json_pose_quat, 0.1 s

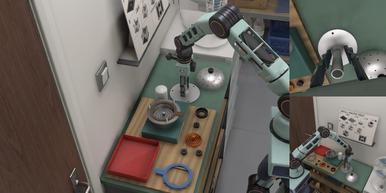R 470 -345 882, 0 0 -100, -10 -99 0, 48. Base. Camera 257 1007 2188, 21 -68 -70, -97 -22 -8
{"arm": {"position": [0.470, -0.345, 0.882], "rotation": [0.000, -0.999, 0.052, -0.001], "gripper": 0.048}, "base": [0.000, 0.000, 0.000]}

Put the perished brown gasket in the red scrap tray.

{"arm": {"rotation": [-0.001, -0.999, 0.053, -0.002], "gripper": 0.050}}
